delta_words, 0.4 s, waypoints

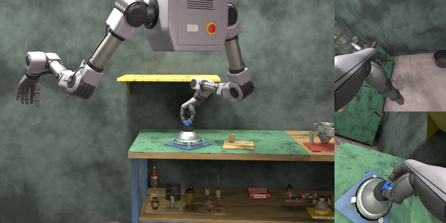R 111 403 2322, -1 100 -4, -79 2 61, 19, tips 18 27 124, 22 62 125, 5 59 123, -12 43 56, -28 40 51. L -612 258 1985, 0 100 0, 57 0 -82, 96, tips 15 12 123, 26 -105 124, 5 -106 125, -16 -106 122, -40 -102 103. Base. Camera 530, 0 15 99, 100 0 0

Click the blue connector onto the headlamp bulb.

R left 1 down 14 near 2 tipnear 2 tipright 1 close 15t505550471i498474488m500478488r500500500l500500500 L left 1 up 1 near 1 B500500500
